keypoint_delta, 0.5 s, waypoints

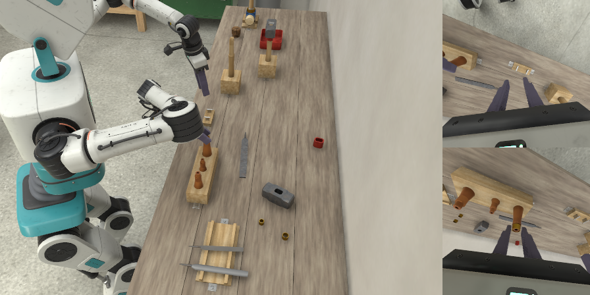R -55 901 995, 64 77 7, -11 0 99, 29. L -69 855 1208, 17 98 6, -35 0 94, 39. Base. Camera 1813, 0 69 72, 100 0 0

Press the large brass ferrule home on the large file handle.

R536462504427541514432541470 L500500499500500500501499501 B500500500
